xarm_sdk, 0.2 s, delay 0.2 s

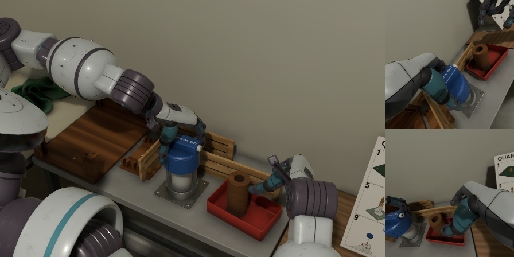R 505 -468 183, 26 65 -71, 93 -37 0, 48, tips 21 11 153, 21 105 155, 9 55 93. L 560 -216 151, 1 -1 -100, -80 60 -1, 93, tips 24 1 155, 29 -113 155, 5 -111 155. Camera -311 -594 983, 73 29 -62, 37 -93 0
right.set_servo_cartesian([504.8, -468.2, 183.4, -179.9, -44.8, 68.0])
right.set_gripper_position(343)
right.move_thumb(21.2, 11.2, 153.4)
right.move_index(21.5, 104.8, 154.7)
right.move_middle(8.7, 54.5, 92.6)
left.set_servo_cartesian([559.7, -216.3, 150.7, -179.3, 0.1, -126.9])
left.set_gripper_position(665)
left.move_thumb(24.4, 1.3, 154.7)
left.move_index(28.8, -113.4, 154.6)
left.move_middle(5.0, -111.2, 154.6)

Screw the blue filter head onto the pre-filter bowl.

right.set_servo_cartesian([504.9, -468.2, 183.0, -179.9, -44.8, 67.9])
right.move_thumb(22.0, 11.0, 153.4)
right.move_index(21.5, 105.0, 154.8)
right.move_middle(8.8, 54.7, 92.1)
left.set_servo_cartesian([559.1, -215.7, 149.6, -179.6, -0.1, -131.1])
left.set_gripper_position(559)
left.move_thumb(17.0, -28.8, 155.8)
left.move_index(29.1, -87.0, 153.8)
left.move_middle(6.7, -99.3, 153.6)
